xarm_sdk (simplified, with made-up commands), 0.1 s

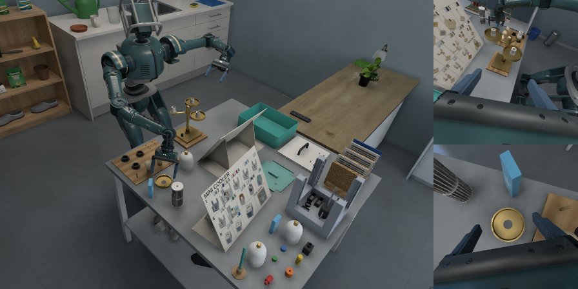R 639 -365 66, 24 -43 -87, -86 -50 1, 109. L 395 263 309, 14 -81 -57, -99 -17 0, 99. Base. Camera 1527 -1063 1193, -48 61 -63, 74 67 8
right.set_servo_cartesian([639.0, -365.2, 65.5, 179.1, -29.4, -59.3])
right.set_gripper_position(845)
left.set_servo_cartesian([394.5, 263.0, 309.1, 179.5, -55.2, -79.9])
left.set_gripper_position(768)
base.move(0.0, 0.0, 0.0)

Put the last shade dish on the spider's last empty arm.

right.set_servo_cartesian([639.0, -365.2, 64.5, 179.2, -29.4, -59.4])
left.set_servo_cartesian([394.4, 263.2, 309.3, 179.6, -55.2, -79.9])
base.move(0.1, 0.1, 0.0)
